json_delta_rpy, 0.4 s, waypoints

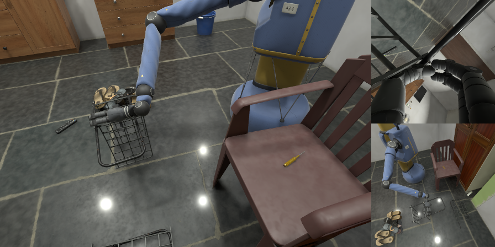R 903 -752 414, 48 -83 -26, 69 18 70, 0, tips 0 -7 158, 15 6 160, -15 6 159. Camera 1306 -8 1090, -62 -34 -71, -46 89 -2

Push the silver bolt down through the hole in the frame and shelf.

{"arm": {"position": {"x": -0.3, "y": 0.3, "z": -1.7}, "thumb": {"thumb_x": 0.0, "thumb_y": 2.4, "thumb_z": -1.8}, "index": {"index_x": 0.0, "index_y": -2.5, "index_z": -1.0}, "middle": {"middle_x": 0.0, "middle_y": -3.0, "middle_z": -1.0}}}
